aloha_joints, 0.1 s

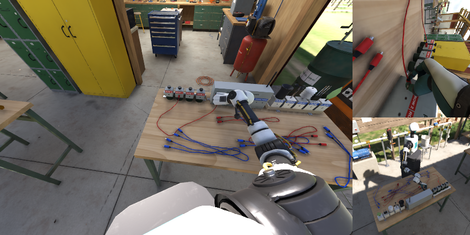R joints 18 48 78 69 -51 -94, 557 -541 66, 60 -41 -69, 50 86 -9, 2, tips 16 35 124, 16 59 126, 7 45 64, -10 43 57, -22 41 52. Torso joints 395. Base. Head -22 48. Camera 70 -36 635, 61 -25 -75, -37 -93 0
[0.315, 0.830, 1.355, 1.208, -0.885, -1.649, 0.02, 0.016, 0.035, 0.124, 0.016, 0.059, 0.126, 0.007, 0.045, 0.064, -0.010, 0.043, 0.057, -0.022, 0.041, 0.052, 0.395, 0.000, 0.000, 0.000, -0.383, 0.838]

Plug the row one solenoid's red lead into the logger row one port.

[0.323, 0.827, 1.346, 1.212, -0.890, -1.660, 0.00, 0.016, 0.045, 0.121, 0.017, 0.048, 0.122, 0.007, 0.045, 0.064, -0.010, 0.042, 0.057, -0.021, 0.042, 0.051, 0.395, 0.000, 0.000, 0.000, -0.383, 0.838]
